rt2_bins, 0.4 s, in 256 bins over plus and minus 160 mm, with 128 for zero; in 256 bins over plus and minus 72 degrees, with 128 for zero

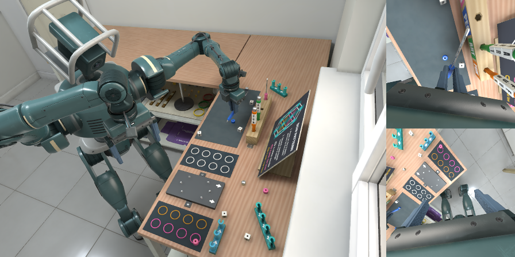R 416 -17 1100, 0 0 -100, 0 -100 0, 110. L 271 463 862, 0 8 -100, 100 -2 0, 12. Base. Camera 955 -133 1638, -63 35 -69, 59 80 -13

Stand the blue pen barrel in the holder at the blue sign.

0 128 128 128 128 128 128 0 141 167 148 165 127 106 254 128 128 128
